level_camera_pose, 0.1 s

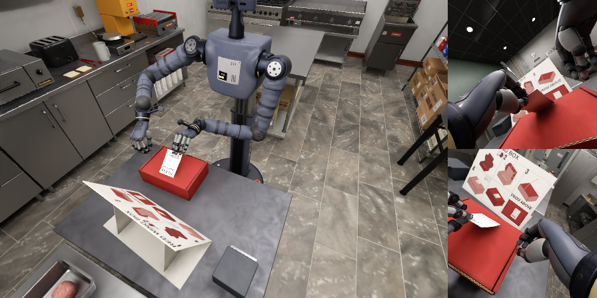R -354 708 706, 19 96 -20, -29 -14 -95, 3, tips 15 38 124, 21 56 125, 4 56 125, -12 57 122, -28 58 109. L -220 687 675, -33 50 -80, 19 87 46, 0, tips 15 -40 123, 20 -51 126, 5 -51 125, -13 -47 121, -28 -49 109. Base. Camera 845, 0 70 71, 100 0 0
R412677427519596480471486405003t500500500i500500500m500500500r500500500l500500500 L445672419467550420519587546000t500500500i500500500m500500500r500500500l500500500 B500500500

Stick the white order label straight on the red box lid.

R412677427519596480471486405004 L446676421467550420519587546000t501486495i499510496m500504498
